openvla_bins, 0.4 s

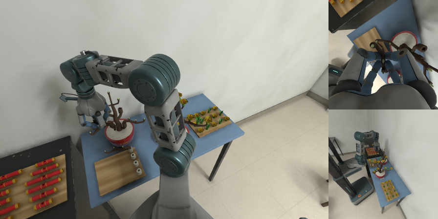R -282 59 684, -3 71 70, 74 -46 49, 16, tips 0 -17 156, 17 0 157, 0 18 156, -18 0 156. Base. Head -45 44. Camera 789, 0 -72 -69

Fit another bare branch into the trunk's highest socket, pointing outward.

87 68 142 143 133 171 2 128 128 128 128 128 128 128 128 128 128 128 128 128 128 128 128 128
